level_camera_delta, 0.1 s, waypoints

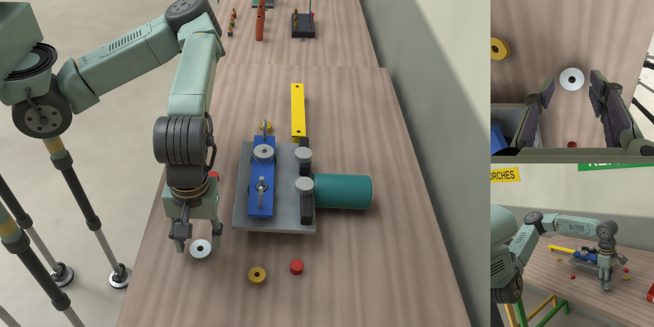R -95 624 424, 0 100 0, -100 0 8, 53. Base. Camera 670, -1 71 71, 100 1 0

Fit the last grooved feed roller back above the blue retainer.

R501516499500500500500 B500499500
